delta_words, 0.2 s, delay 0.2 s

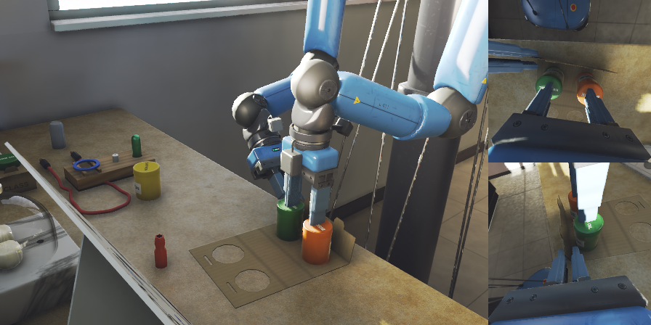R 105 462 814, 39 61 -69, -87 0 -50, 14. L 113 420 720, 0 100 0, 50 0 -87, 61. Base. Camera 499, 1 42 91, 100 -2 0

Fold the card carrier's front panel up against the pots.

R left 1 down 18 near 1 tipaway 0 close 1 L down 8 tipaway 0 close 1 B500500500
